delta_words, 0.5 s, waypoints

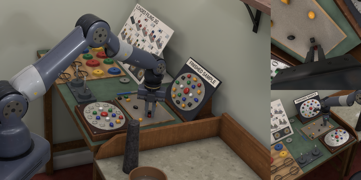R 123 946 1590, -1 100 0, 99 1 -12, 14. Camera 972, 3 47 88, 100 -7 0

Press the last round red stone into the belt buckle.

R left 12 up 25 away 1 cw 3 close 14
